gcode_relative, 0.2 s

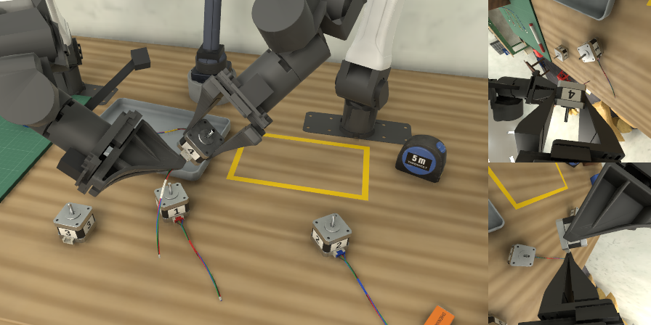R 368 61 126, 2 81 -59, 27 56 78, 1. L 334 85 136, 50 -65 -57, 25 74 -62, 42. Camera 797 250 509, -75 -17 -64, -22 97 0

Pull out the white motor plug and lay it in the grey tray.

T1 G91 G1 X0.0 Y0.0 Z0.0 A0.0 B0.0 C0.0 S0.0
T2 G91 G1 X0.0 Y0.0 Z0.0 A0.0 B0.0 C0.0 S31.7
